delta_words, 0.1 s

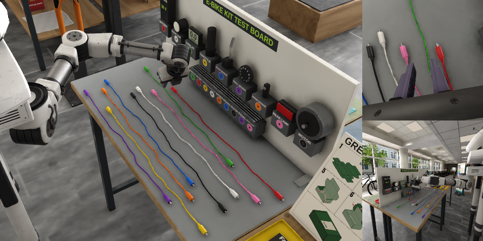R -50 963 1300, -22 86 45, 90 0 44, 25. Base. Camera 1036, 0 67 75, 100 0 0

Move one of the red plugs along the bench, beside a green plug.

R right 12 down 19 away 24 tipnear 1 ccw 4 B500500500
